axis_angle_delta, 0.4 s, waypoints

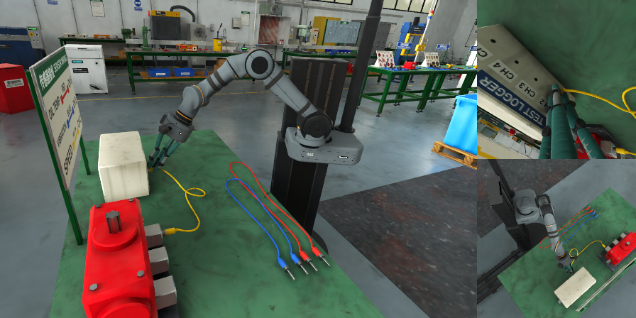R 304 -611 65, 23 -50 -84, -38 74 -55, 17. Base. Camera 1120 -276 539, -89 -3 -45, -6 100 6

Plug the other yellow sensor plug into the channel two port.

position: -0.1 0.1 0.1; rotation: -0.41 -0.56 0.72 0.7; gripper: 3.2
base: -0.1 0.0 0.0
